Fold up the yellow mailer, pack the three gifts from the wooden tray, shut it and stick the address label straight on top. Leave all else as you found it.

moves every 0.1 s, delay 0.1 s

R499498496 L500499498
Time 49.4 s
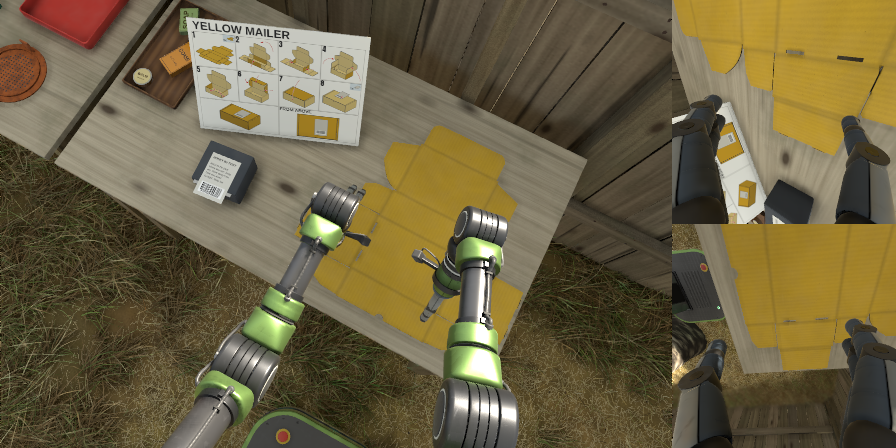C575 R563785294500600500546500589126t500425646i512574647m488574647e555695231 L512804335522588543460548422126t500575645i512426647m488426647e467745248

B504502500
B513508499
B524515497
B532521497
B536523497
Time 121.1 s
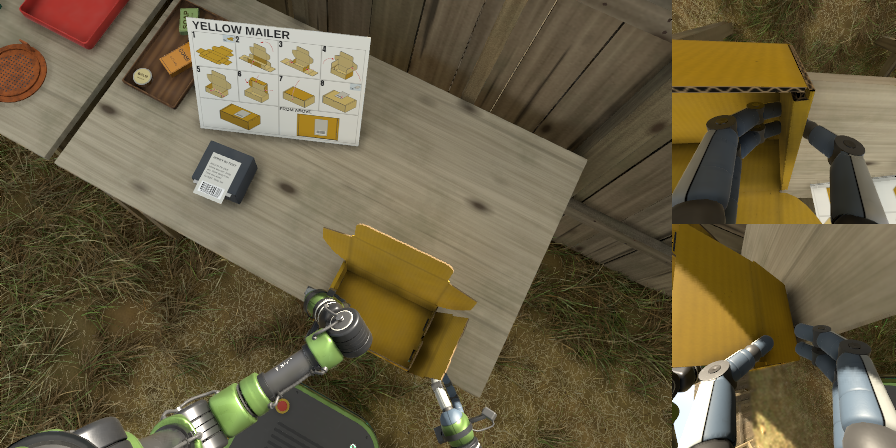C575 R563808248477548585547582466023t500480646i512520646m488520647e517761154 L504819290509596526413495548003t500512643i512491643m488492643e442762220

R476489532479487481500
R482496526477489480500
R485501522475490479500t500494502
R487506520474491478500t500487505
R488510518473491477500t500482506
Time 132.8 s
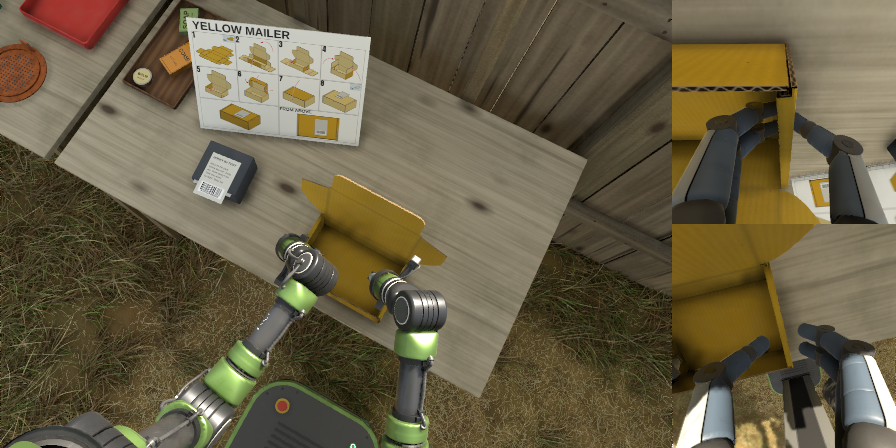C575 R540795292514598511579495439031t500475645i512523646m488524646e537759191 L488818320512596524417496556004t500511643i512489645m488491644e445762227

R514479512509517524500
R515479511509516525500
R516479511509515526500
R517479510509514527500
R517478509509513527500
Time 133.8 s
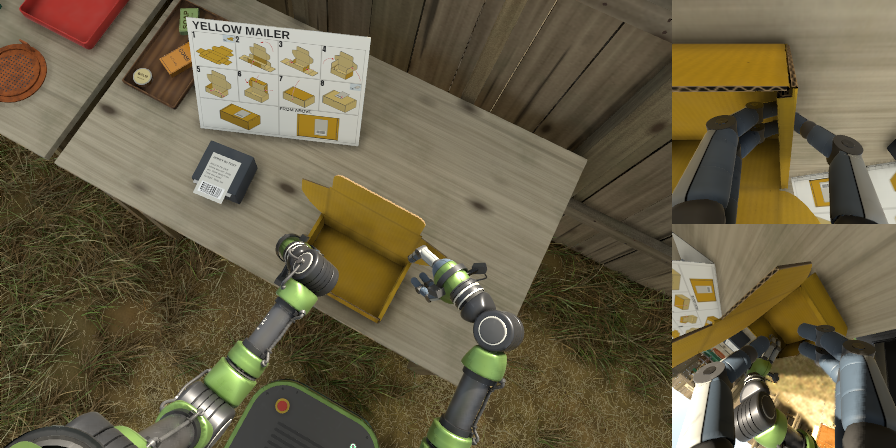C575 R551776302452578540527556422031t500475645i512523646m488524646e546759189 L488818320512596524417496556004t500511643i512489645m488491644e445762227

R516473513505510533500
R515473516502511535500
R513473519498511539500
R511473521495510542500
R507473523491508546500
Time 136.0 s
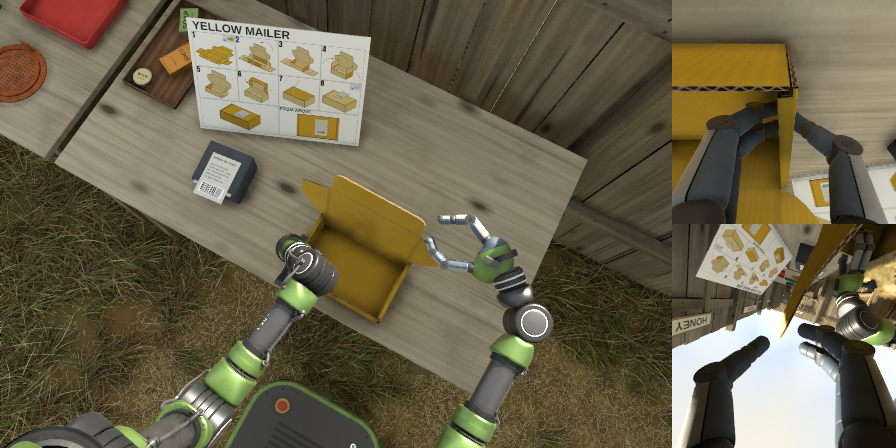C575 R558757315416516552456539419031t500475645i512523646m488524646e553755197 L488818320512596524417496556004t500511643i512489645m488491644e445762227

R473506514497501501500
R472506515498501501500
R474505513498501501500t500506498i500495499m500495499
R479503510t500502500i500498500m500498500
R487502506t500506498i500495499m500495499
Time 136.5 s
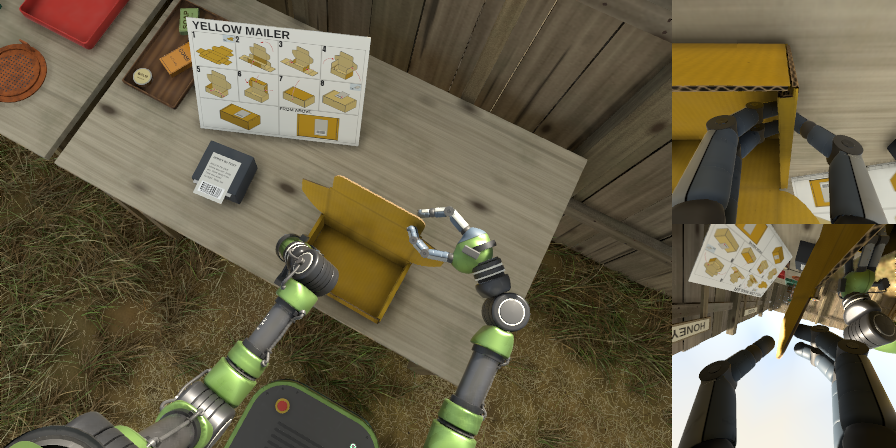C575 R547759321417516553455535418017t500483644i512517646m488517646e550755198 L488818320512596524417496556004t500511643i512489645m488491644e445762227

Rt500498501i500501500m500501500
hold
R499499499
R499499499m500501501
hold
Rt500504500i500497500m500497500
Ri500496500m500495500
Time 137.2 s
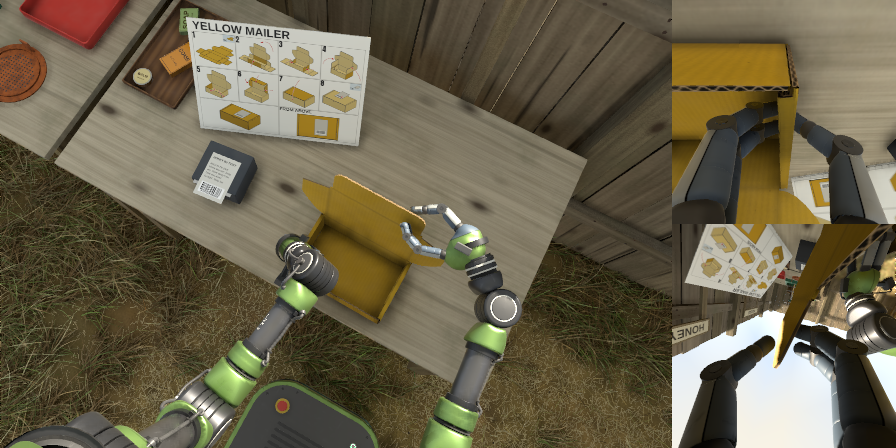C575 R546760322417516553455535418019t500481645i512517646m488518647e549755199 L488818320512596524417496556004t500511643i512489645m488491644e445762227

Rt500504500m500495500
Rt500504500i500496500m500495500
Rt500504500i500496500m500495500
Rt500505500i500501500m500495500
Rt500499500i500501500m500495500
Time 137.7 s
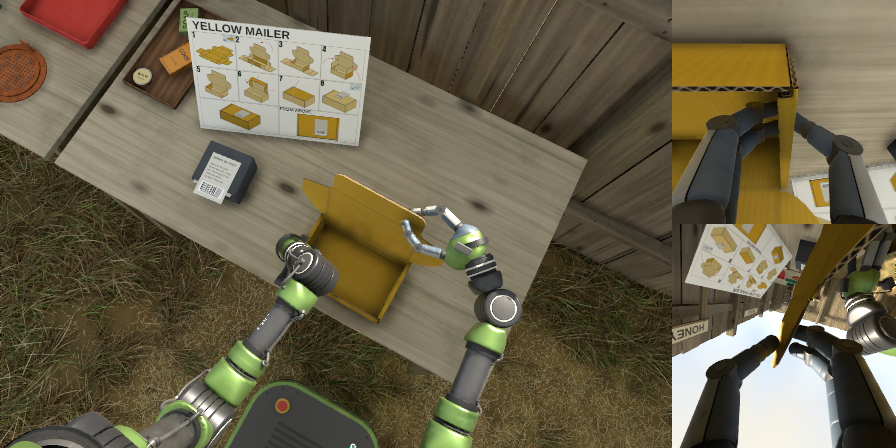C575 R546760322417516553455535418009t500487646i512514647m488511647e549755199 L488818320512596524417496556004t500511643i512489645m488491644e445762227

Rm500495500
Rt500505498i500495499m500497499
Rt500516493i500488495m500491495
Rt500524488i500482492m500486491
Rt500523488i500479491m500485492 Lt500483492i500515493
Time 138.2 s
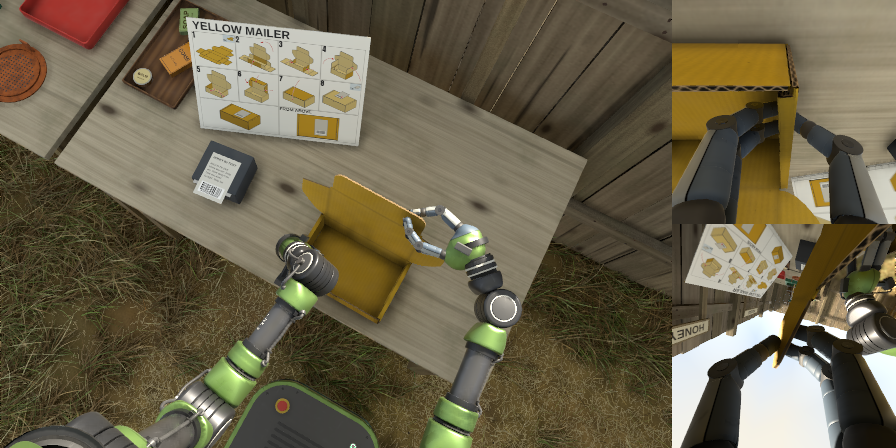C575 R546760322417516553455535418001t500491644i512514646m488503645e549755199 L488818320512596524417496556004t500511643i512489645m488491644e445762227

R500499498502500499500t500520489i500479491
R497499494508501495500m500488494
R494500488517501491500
R489502480526500486500
R487506475532501481500
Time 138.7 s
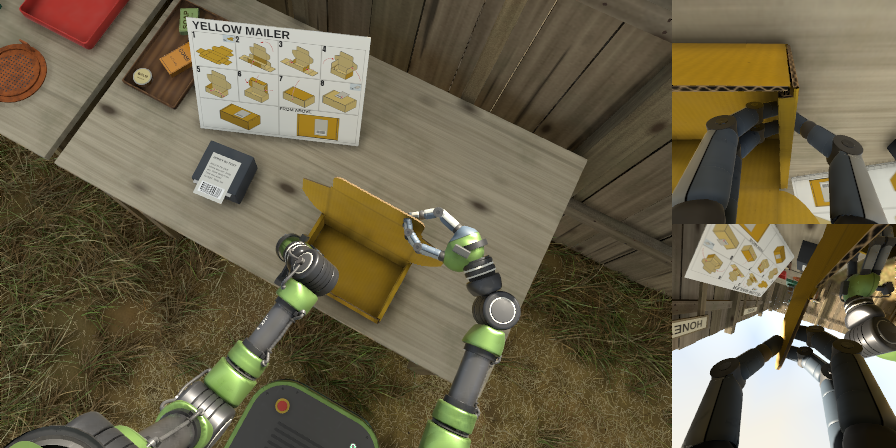C575 R545759321417516554456542421000t500492644i512513646m488503644e549755197 L488818320512596524417496556004t500511643i512489645m488491644e445762227

R486512475534507473500
R488519478534515466500
R491527486529522465500
R496534493526525468500t500522488i500484492
R500537502529520472500i500488494
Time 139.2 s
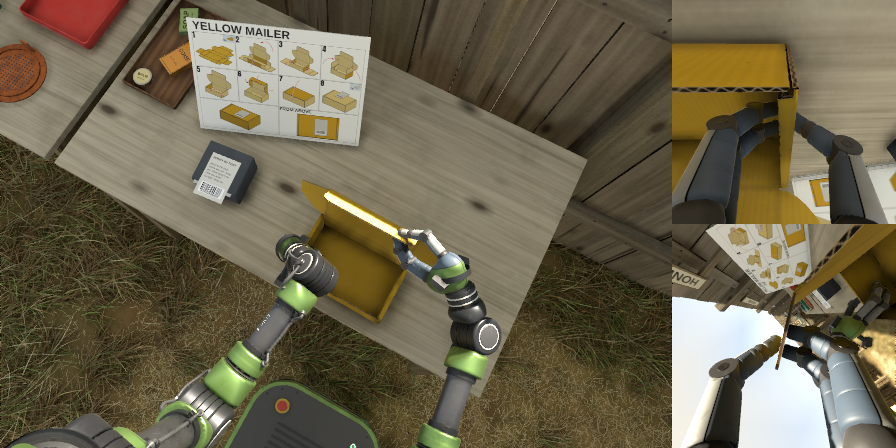C575 R540763313430517570472583452000t500490644i512508645m488502644e543760186 L488818319512596524417496556004t500511643i512489645m488491644e445762227

R503538508534512475500i500491496m500487494
R505535511535513477500i500494497m500485492
R505530511532519481500
R502516506518520489500i500495498m500482491
R498499500500515499500
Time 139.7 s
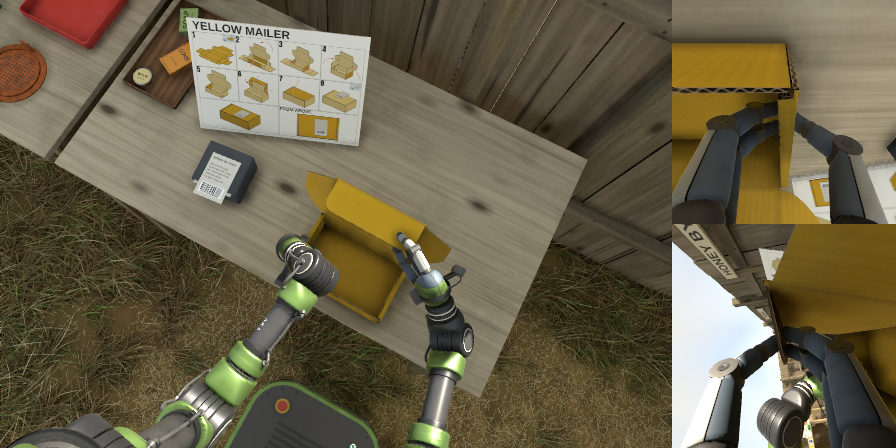C575 R542776316452501588498600498000t500490644i512504643m488506645e543758191 L488818320511596524417496556004t500511643i512489644m488491644e445762227

R496482496485507507500
R496469494476503512500
R497469495479502512500
R499478497486502509500
hold
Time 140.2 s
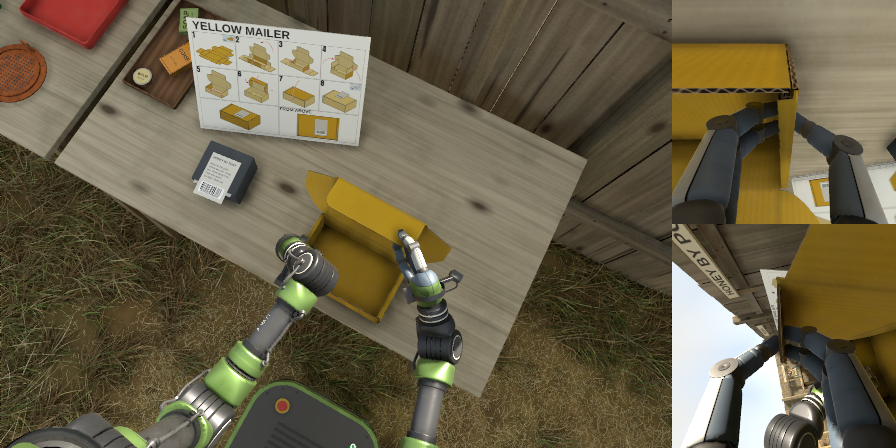C575 R542771316463512592493599485000t500491644i512506644m488504644e539761181 L488818320512596524417496556004t500511643i512489644m488491644e445762227

Ri500491496m500485493
R500498499
hold
Rt500520489i500492496m500487493 Lt500485493i500514494m500511495
Rt500509496i500496499m500494498 L500500499t500493497i500506498m500505498
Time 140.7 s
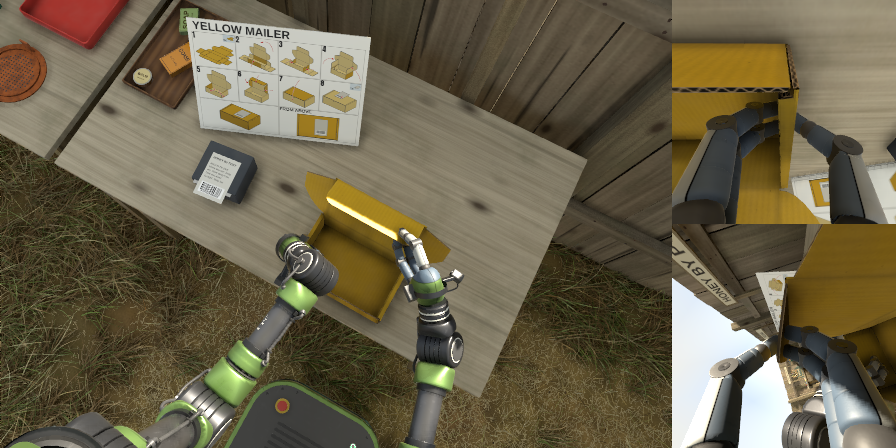C575 R542768316463515592488597479000t500491644i512507645m488503644e538761178 L488818320512596524417496556004t500511643i512489644m488491644e445762227

R500499498t500499500i500500501m500500501 Lt500501500i500499500m500499500
Rt500498500i500502500m500502500 Lt500502500i500498500m500498500
Rt500498500i500503500m500503500 Lt500503500i500497500m500497500
Rt500498500i500504500m500504500 Lt500503500i500496500m500496500
Rt500490500i500511501m500513501 Lt500511501i500489501m500488501
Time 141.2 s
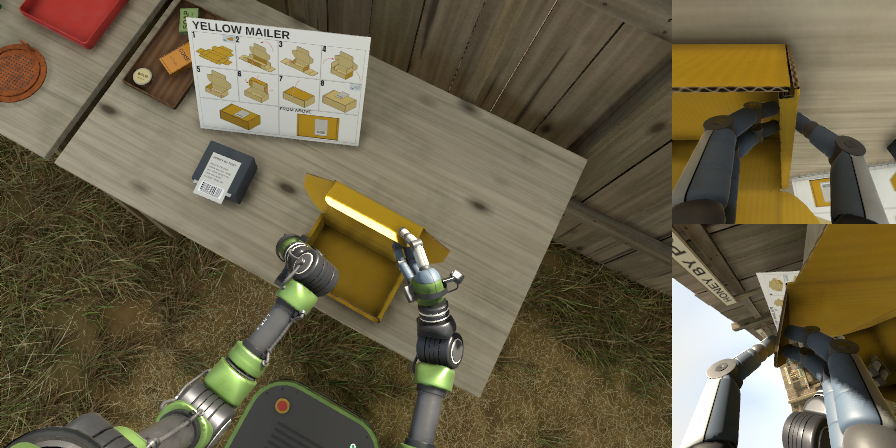C575 R542768315464515592488597479004t500487645i512510645m488506644e538762178 L488819320511596524417496556011t500515643i512486645m488488644e445762227

Rt500486500i500512501m500516502 Lt500520501i500480501m500479502
Ri500510501m500514502 Lt500525501i500475501m500474502
Rt500495500i500506500m500509501 Lt500519501i500481501m500479501
Ri500503501
Li500495500m500494500
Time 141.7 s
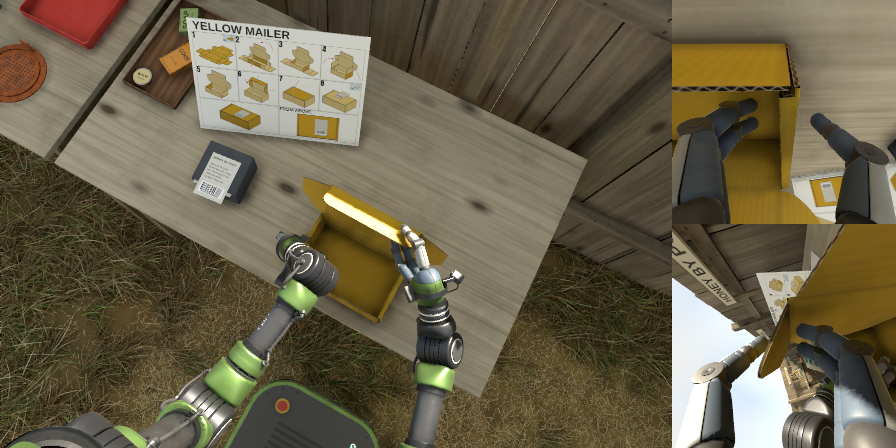C575 R542768315464515592488597479031t500474645i512522646m488522646e538762178 L488818320511596524417496556061t500540645i512461646m488462646e445762227

hold
Ri500501500
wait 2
R500499498
R502497492
R506495483 L500497499
R511492471 L500490499
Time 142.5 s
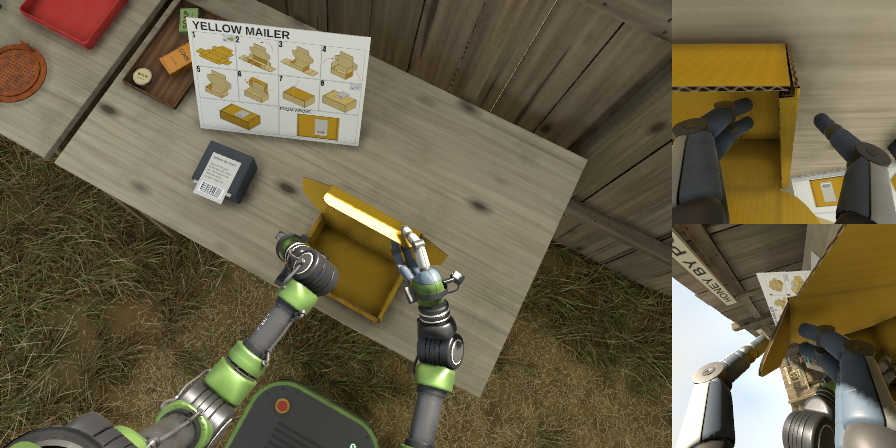C575 R542768314464515592488597479032t500475645i512524647m488523646e538762178 L488819320511596524417496556067t500543645i512458646m488458646e445762227

R516488461 L500481499
R520487457502501495500 L499468499
R524487459505504488500 L499457499
R527488464509507480500 L500452499
R529490469511509473500 L500453499
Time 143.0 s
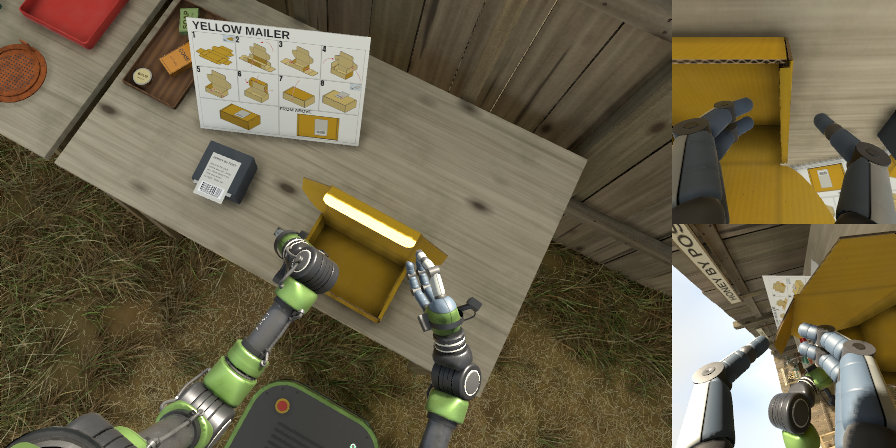C575 R550764300467515593495598482032t500475645i512524647m488523646e535763166 L488808320512596525417496556067t500543645i512458646m488458646e445762227

R531490474513511468500 L491459501
R533491477514512464500 L478467503499501499500
R534491479514513461500 L463476505
R534492480514513458500 L450482507498501499500
R534493481513514456500 L440487509
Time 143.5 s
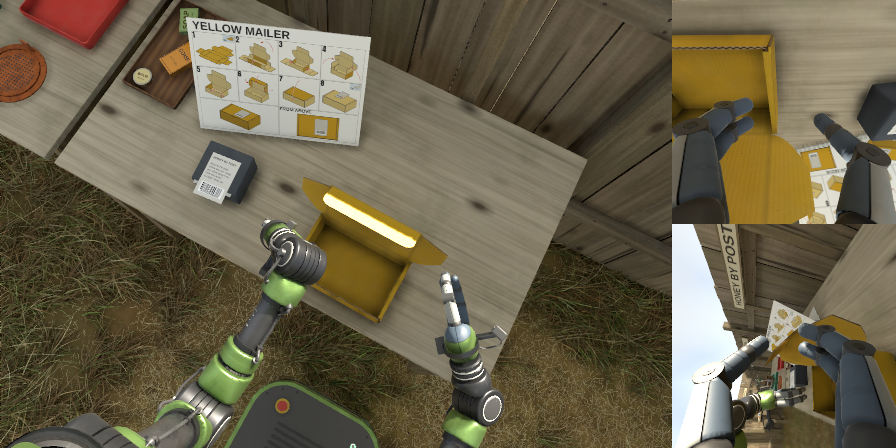C575 R563760290488508599539592497032t500475645i512524647m488523646e532763161 L481794321513596524418497557067t500543645i512458646m488458646e444762227

R535494482513514455500 L432491510498500499500
R536494483512514454500 L426494510
R536495484511514453500 L422496511499500499500
R536495484510515453500 L419498510
R537495484509515453500 L416499511
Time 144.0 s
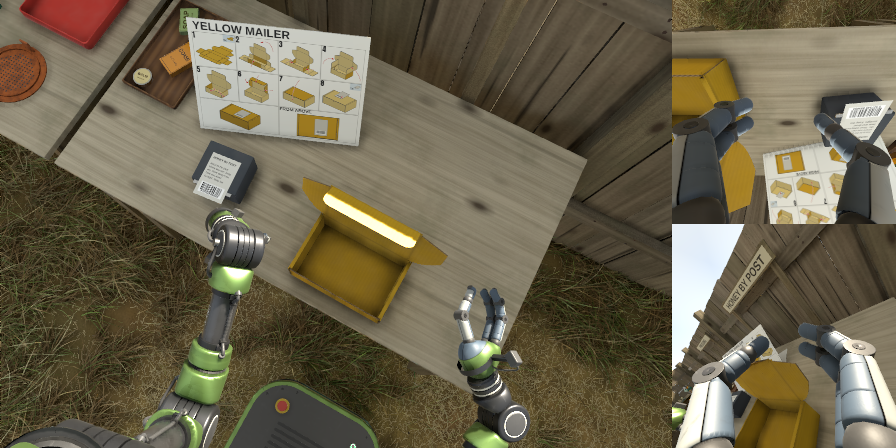C575 R580757283510490599589546496032t500475645i512524647m488523646e533763163 L450791326515597521418500557067t500543645i512458646m488458646e438762223

R537495484508515452500 L414500511500499499500
R538495484507514452500 L413500511
R538497485505514451500 L412500511
R538497485504514451500 L411500511502500500500
R539497485503514451500 L429500508
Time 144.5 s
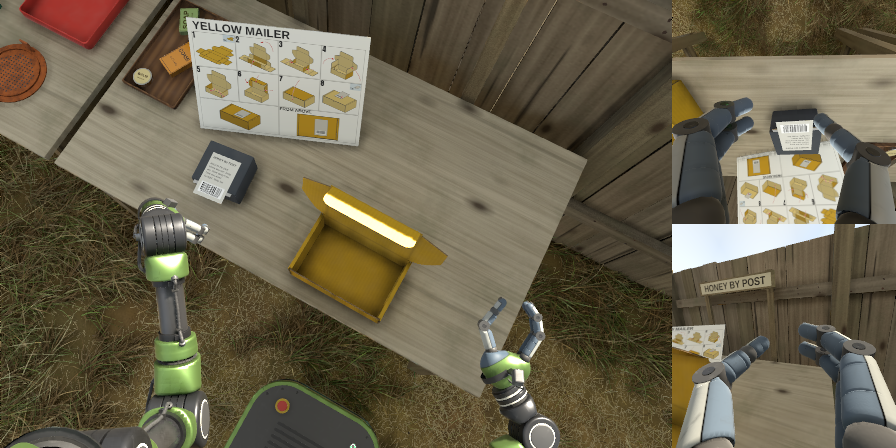C575 R595755277516471594596482478032t500475645i512524647m488523646e537763166 L416791330516596521418502557067t500543645i512458646m488458646e435762227

R539497484502514451500 L456500504
R540497484501514451500
R541497484500515451500
R542498484499515451500
R542498484497515450500
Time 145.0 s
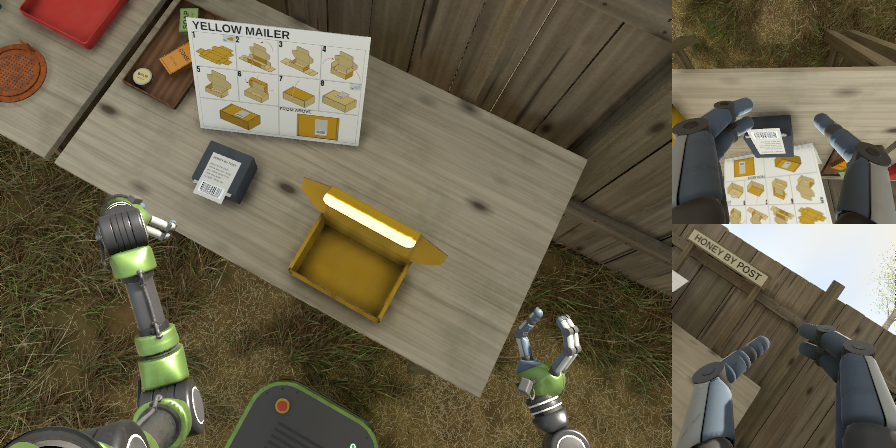C575 R611754271510460591558428462032t500475645i512524647m488523646e542762169 L405791332516596522418501557067t500543645i512458646m488458646e433762229

R542498484496515450500 L500499499
R543497483494515449500
R543497483493515449500
R544497483492515449500
R544496483490515449500
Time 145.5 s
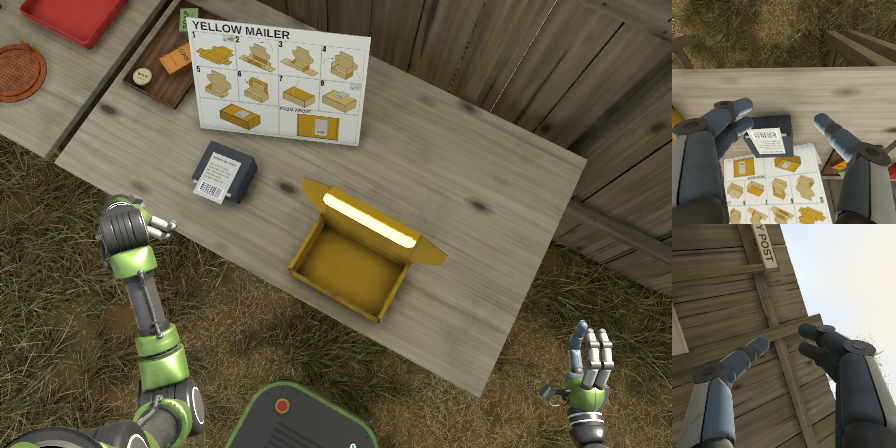C575 R627753266501462592496408462032t500475645i512524647m488523646e547762170 L405791332516596522418500557067t500543645i512458646m488458646e433762229

R544496482489516450500
R535496485491513460500
R521498490494508476500
R509499495497504489500
hold
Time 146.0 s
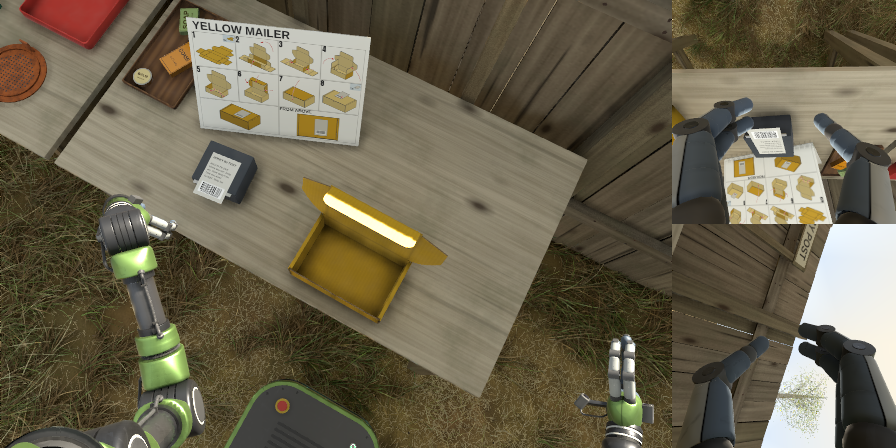C575 R641753261498473596442422477032t500475645i512524647m488523646e552761171 L405791332516596522418500557067t500543645i512458646m488458646e433762229

hold
hold
hold
B501503499
B503509496
B506517493
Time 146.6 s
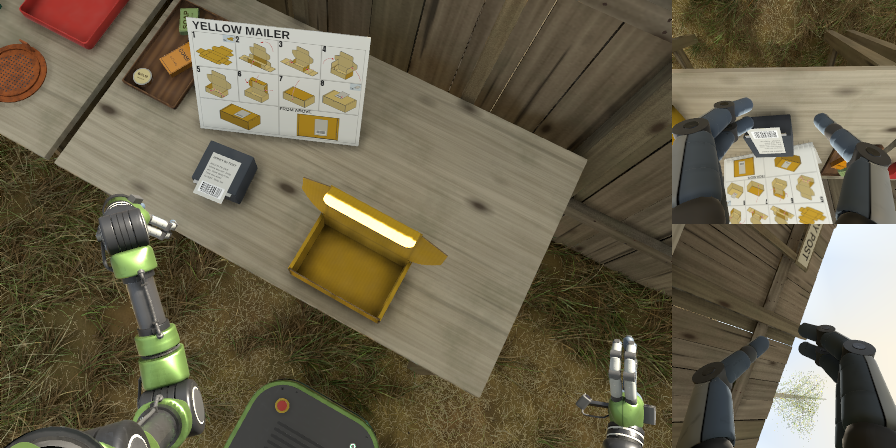C575 R641753261499473596441422478032t500475645i512524647m488523646e551761171 L405791332516596522418500557067t500543645i512458646m488458646e432762230

B508525490
B511532487
B514539484
B516546481
R499499500 B518551478
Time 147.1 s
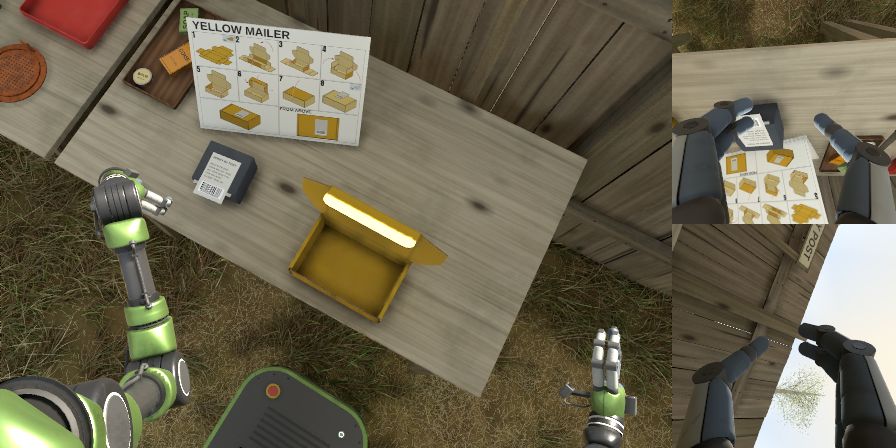C575 R633753266504473596440422481032t500475645i512524647m488523646e541761179 L401791348517596521421500561067t500543645i512458646m488458646e425762243

B520556476
B521560475
B522563474
B523565473
B524567472
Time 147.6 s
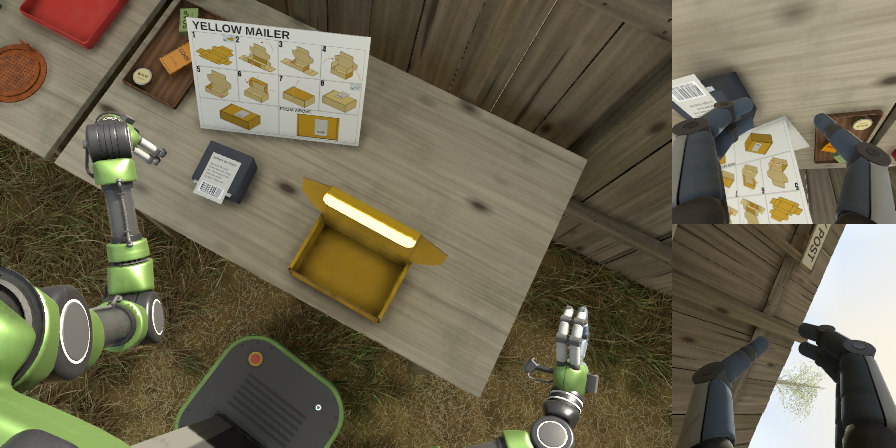C575 R619753276513473596438422487032t500475645i512524647m488523646e520761198 L395791380519596520427500568067t500543645i512458646m488458646e410762272

B524567472
B524566472
B523564473
B522562474
B521558476
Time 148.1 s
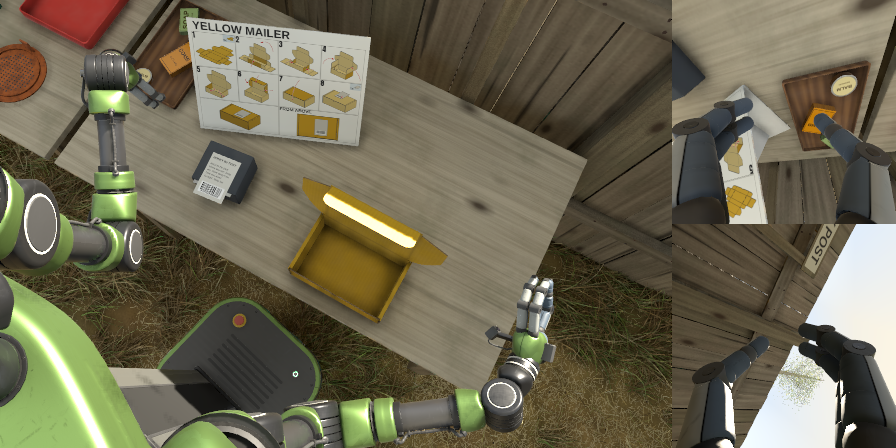C575 R604753290523474594437422493032t500475645i512524647m488523646e498761222 L392792416521596517434500575067t500543645i512458646m488458646e396762307

B520554478
B517549480
B515543482
B513536484
B510529487
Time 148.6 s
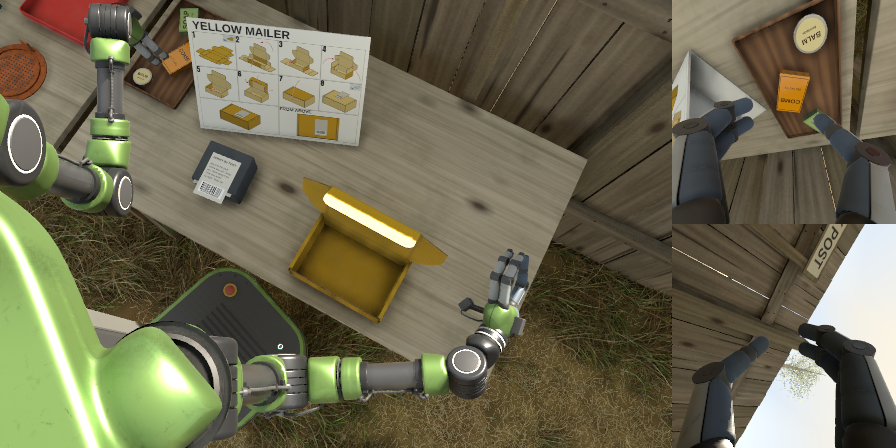C575 R594752302530474592437422499032t500475645i512524647m488523646e480761245 L393792446522596516441501581067t500543645i512458646m488458646e386762339

B507522491
B504514495
hold
hold
hold
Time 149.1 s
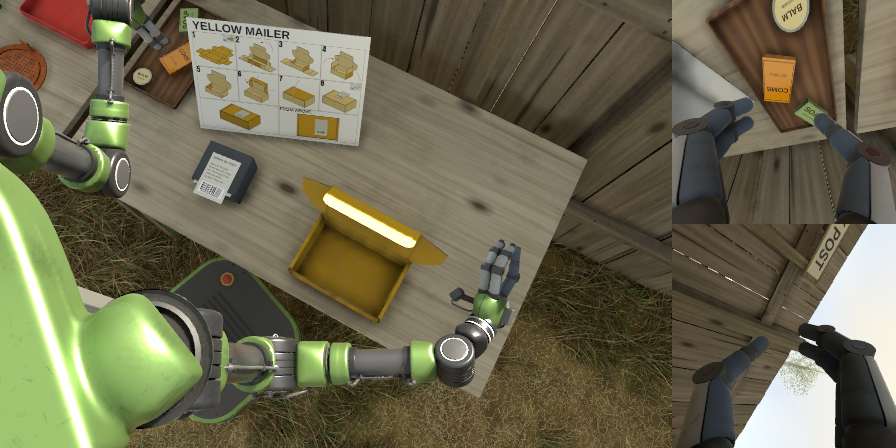C575 R591752305532474591437422500032t500475645i512524647m488523646e476761250 L393792452522596515442501582067t500543645i512458646m488458646e385762346

hold
hold
hold
hold
hold
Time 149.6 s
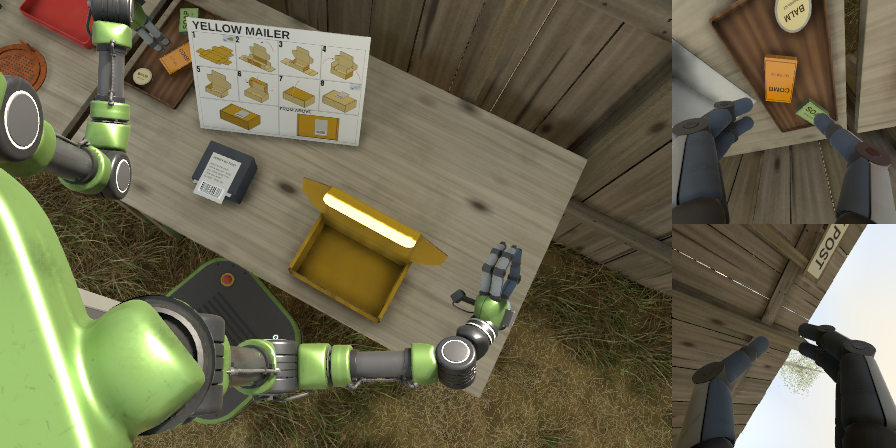C575 R592753304532474591437422500032t500475645i512524647m488523646e477761250 L394791451522596515442500582067t500543645i512458646m488458646e385762346

hold
hold
L489513491496491503500t500498500i500501500m500501500
L479527485492483505500t500492500i500506500m500506500
L470539479490476508500t500497500i500502500m500502500
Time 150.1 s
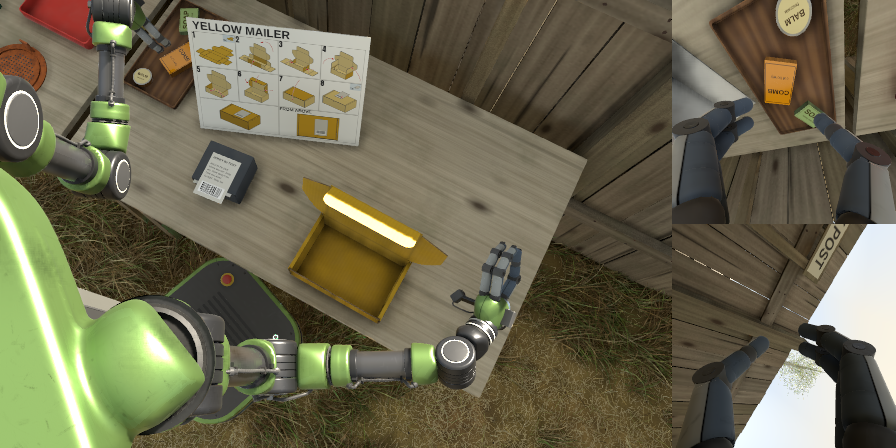C575 R592753304532473591437422499032t500475645i512524647m488523646e476761250 L392793450520597514439501579066t500542645i512459646m488459646e385762346

L466542476490473509500t500491499i500508500m500508500
L464542475491473511500t500502500i500499500m500499500
L465539476492474512500i500499500m500499500
L474527483494481509500
L485515490
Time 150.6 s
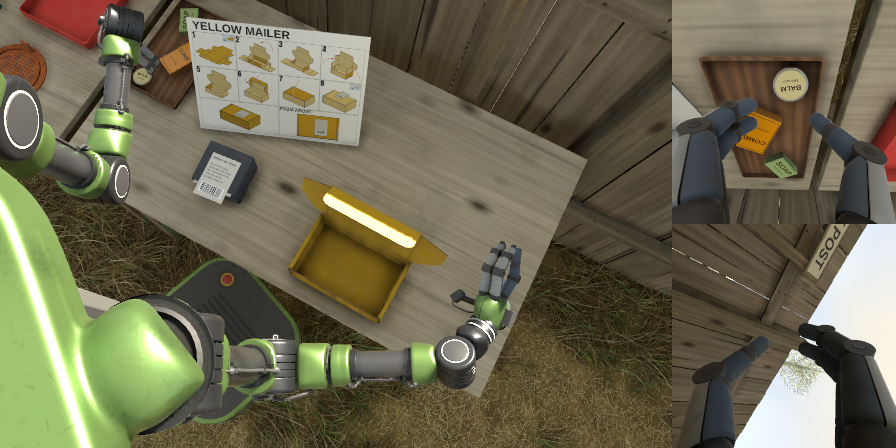C575 R592753304532473591437422499032t500475645i512524647m488523646e477761250 L379810441504600506415500553059t500538645i512462646m488462646e385762343

hold
hold
hold
hold
L501508498
L503516496
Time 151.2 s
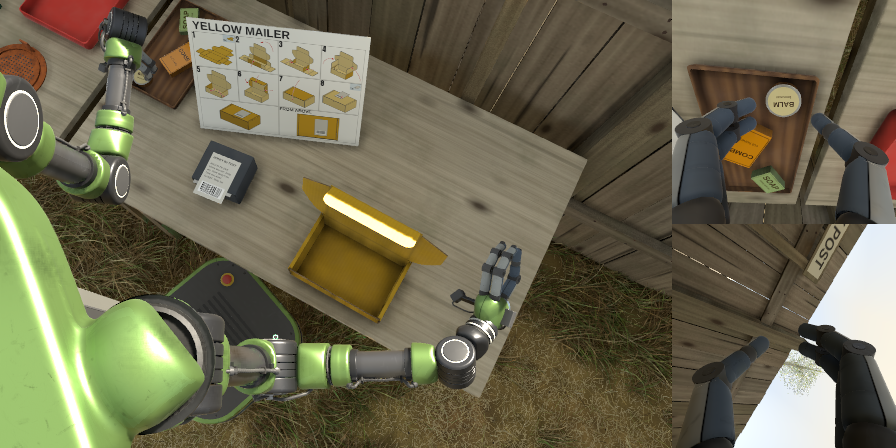C575 R592753304532473591437422499032t500475645i512524647m488523646e477761250 L376812439501600504412499547061t500539645i512461646m488461646e385762343

L503521496
L502520497
L500516498500499500500
L499512498
L499509499
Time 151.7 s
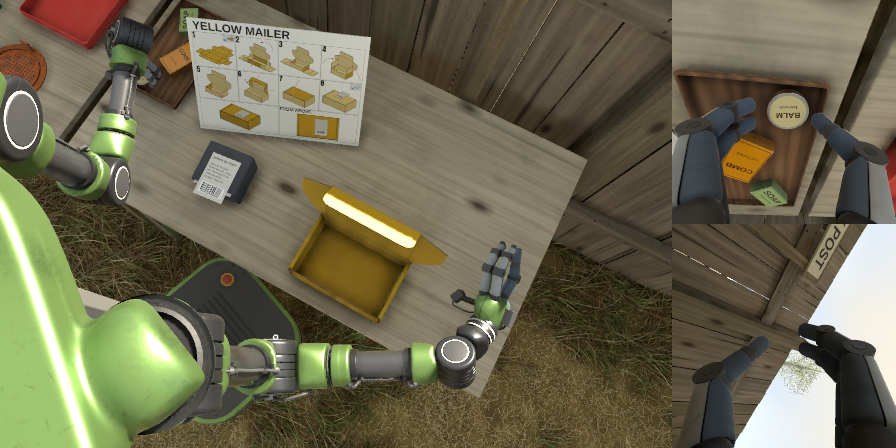C575 R592753304532473591437422500032t500475645i512524647m488523646e477761250 L377820439501600504412499547061t500540645i512461646m488461646e385762342

L500506499
L501505499
L502504498
L503504497
L503504497
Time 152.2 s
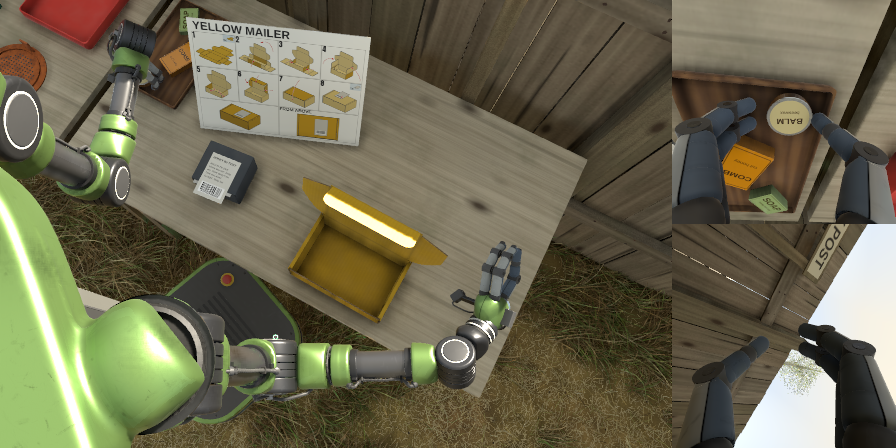C575 R592753304532473591437422500032t500475645i512524647m488523646e477761250 L378822438501600504411499546061t500540645i512461646m488461646e385762342

L504504497
L505504497
L504502497
hold
hold
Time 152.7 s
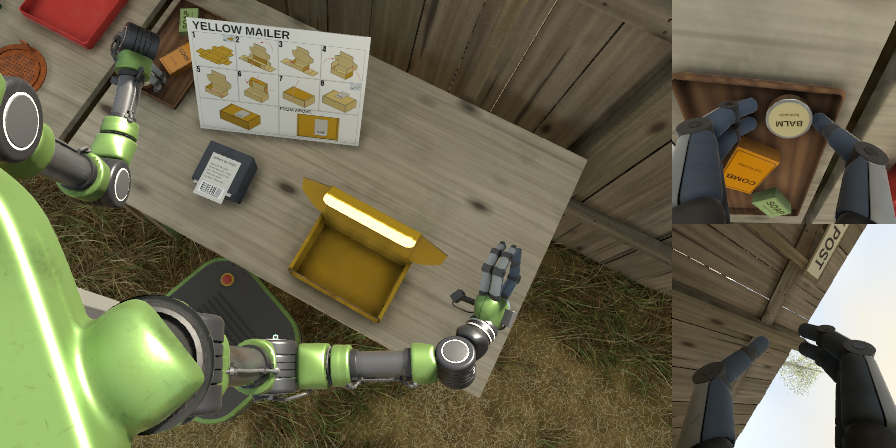C575 R592753304532473591437422499032t500475645i512524647m488523646e477761250 L380823437501600504411499546060t500540645i512463646m488461646e385762342

Li500497501
Li500496501
hold
Lt500496500i500503501m500504500
Lt500495500i500504501m500505500
Lt500495500i500505500
Lt500495500i500505500m500505500
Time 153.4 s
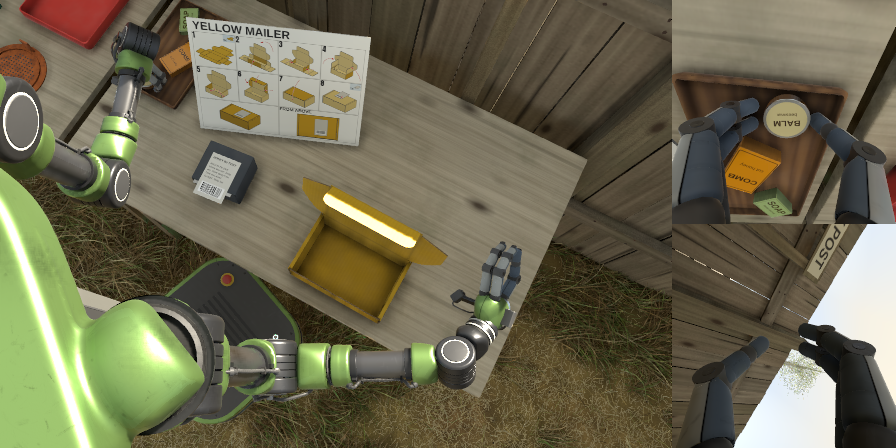C575 R592753304532473591437422499032t500475645i512524647m488523646e477761250 L380823437501600504411499546053t500536645i512465647m488465646e385762342

Lt500495500i500505500m500505500
Lt500495500m500505500
Lt500495500i500505500m500505500
Lt500501500m500499500
Lt500501500i500505500
Lt500499500i500500501m500501500
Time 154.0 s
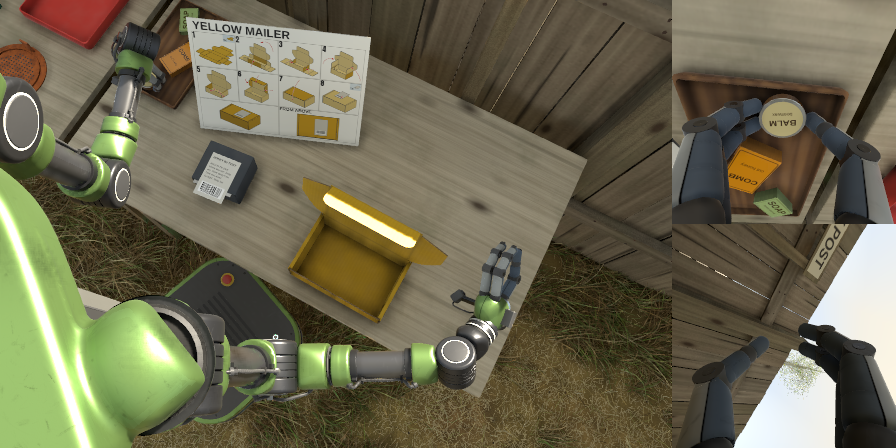C575 R592753304532473591437422499032t500475645i512524647m488523646e477761250 L380823437501600504411499546047t500532646i512468646m488468647e385762342

Lt500495499i500502500m500504500
Lt500491498i500505499m500507499
Lt500490498i500507499m500508499
L499497499i500508499m500508498
L499491499
L499479500
L500469498500501501500
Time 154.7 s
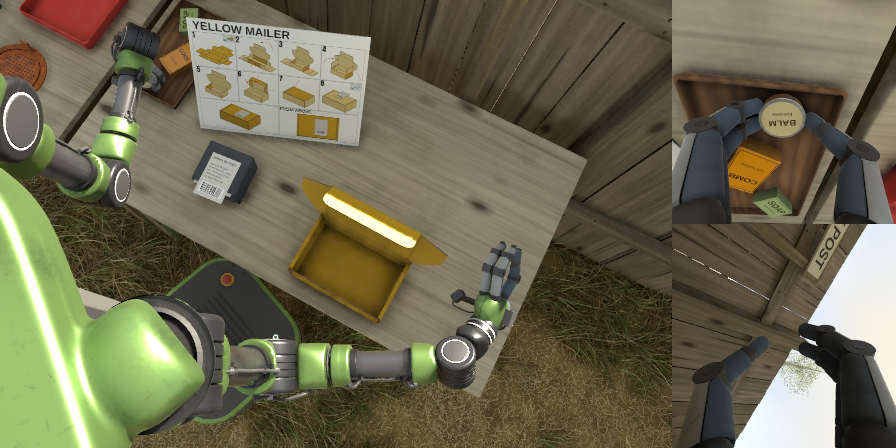C575 R592753304532473591437422499032t500475645i512524647m488523646e477761250 L380823437501600504411499546044t500530645i512469646m488469647e385762341

L507462489500505502500
L515460479499510504500
L524459467498515506500
L531460459497519508500
L536462452496522508500
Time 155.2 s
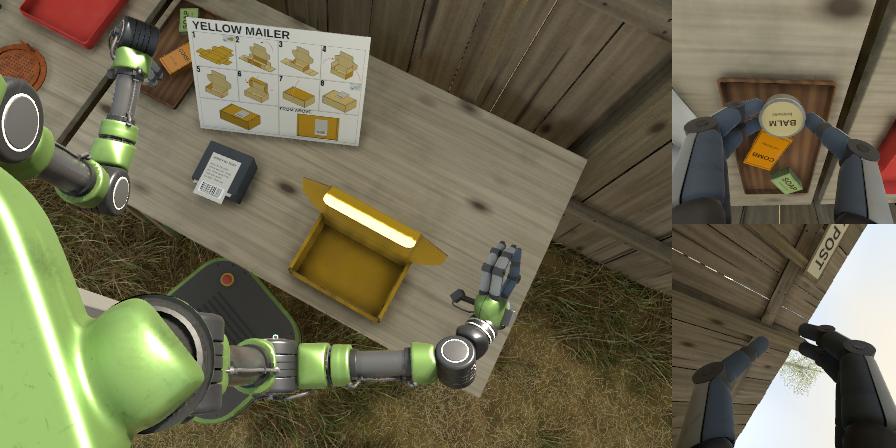C575 R592753304532473591437422500032t500475645i512524647m488523646e476761250 L384809432497600503416496554044t500530645i512469647m488469646e385763336

L540465449495524508500
L543469447495524506500
L546473447495524505500
L549478447496523503500
L551483447497521501500
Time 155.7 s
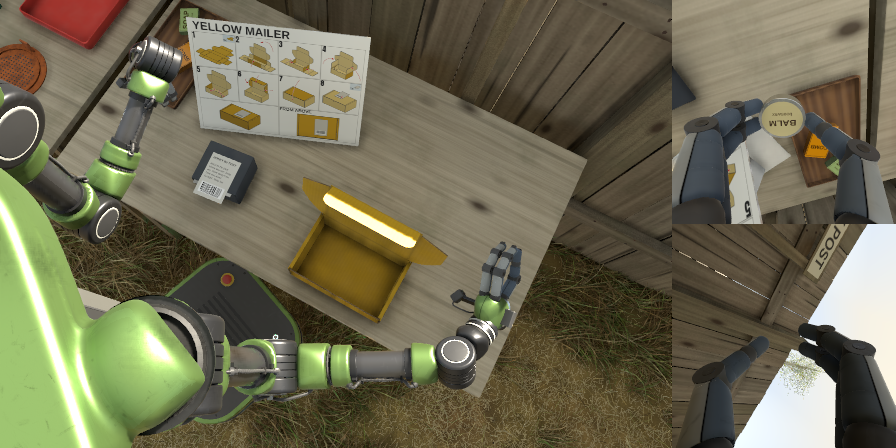C575 R592753304532473591437422499032t500475645i512524647m488523646e477761250 L402794410487599500440492580044t500530645i512469647m488469646e378762323

L553488448498518499500
L554491449499516497500
L555495450499515496500
L557498450500514494500
L558502449500513493500
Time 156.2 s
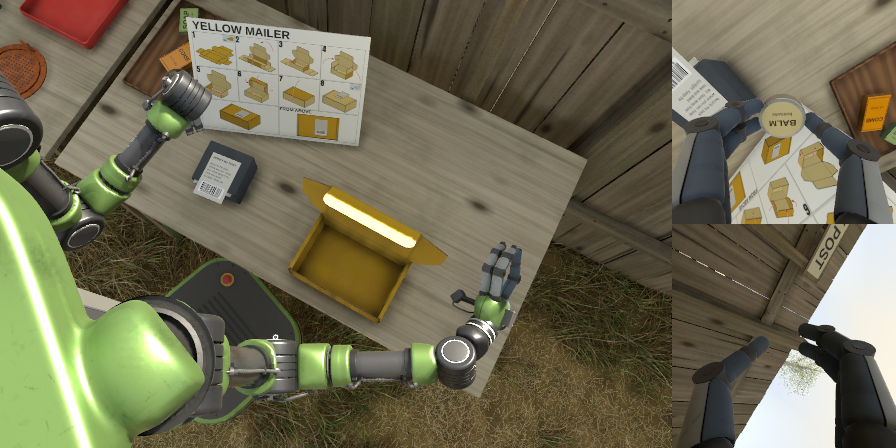C575 R592753304532473591437422499032t500475645i512524647m488523646e477761250 L423790390488599502461493592044t500530645i512469647m488469646e371762323

L559504448501513493500
L559506447501513492500
L559506446501513491500
L559507444501512491500
L559507442501511490500
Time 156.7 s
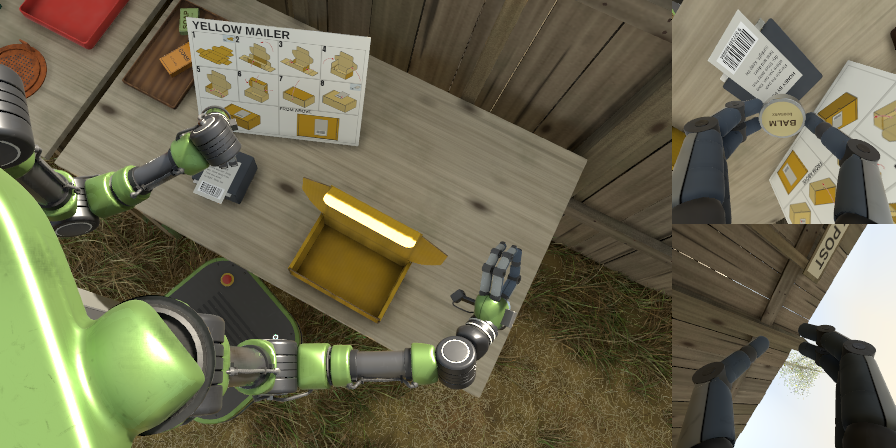C575 R592753304532473591437422499032t500475645i512524647m488523646e477761250 L445791372497600506477493597044t500530645i512469647m488469646e372762328

L558508440502510489500
L558508439502510489500
L557508439501509489500
L557507440501508489500
L557508441500508490500
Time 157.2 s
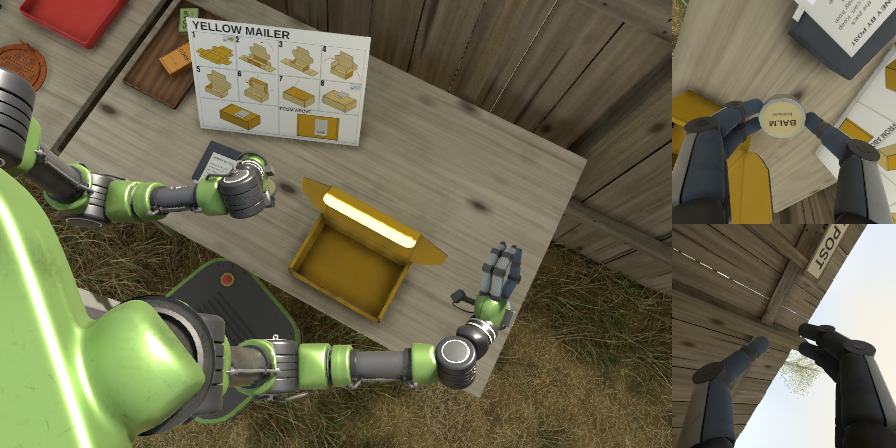C575 R592753304532473591437422499032t500475645i512524647m488523646e477761250 L468794349511599509490492599044t500530645i512469647m488469646e381763332

L558508443500509492500
L560508445500512496500
L561508447500515499500
L563507450500519503500
L564507452500521506500
